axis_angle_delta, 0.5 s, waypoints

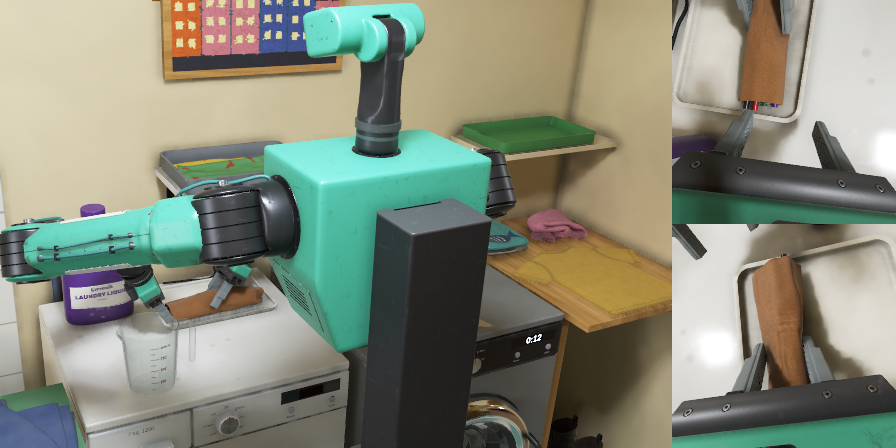R 706 41 36, -3 58 -81, 100 -1 -4, 42. L 659 183 66, 20 -47 -86, -97 2 -24, 70. Base. Camera -1005 691 991, 80 -47 -38, -49 -87 5

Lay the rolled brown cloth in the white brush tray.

right position: 0.4 0.0 -0.6; rotation: 0.20 0.98 0.01 1.4; gripper: 5.9
left position: 0.0 0.0 0.0
